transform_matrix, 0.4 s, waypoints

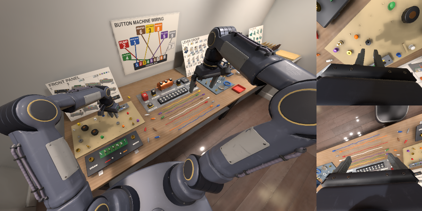R 381 -367 355, 0 0 -100, 0 100 0, 110. L 548 133 99, 0 0 -100, 46 89 0, 26. Base. Camera 47 -25 704, 62 -20 -76, -31 -95 0
right matrix: -1.000 0.000 -0.001 0.381 0.000 1.000 0.001 -0.367 0.001 0.001 -1.000 0.355; gripper: 0.110
left matrix: -0.886 0.463 -0.002 0.548 0.463 0.886 0.001 0.133 0.002 0.001 -1.000 0.099; gripper: 0.026
base: 0.000 0.000 0.000

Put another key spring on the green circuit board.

left matrix: -0.983 0.182 0.005 0.615 0.182 0.983 -0.001 0.130 -0.005 0.000 -1.000 0.070
base: 0.000 0.000 -0.001
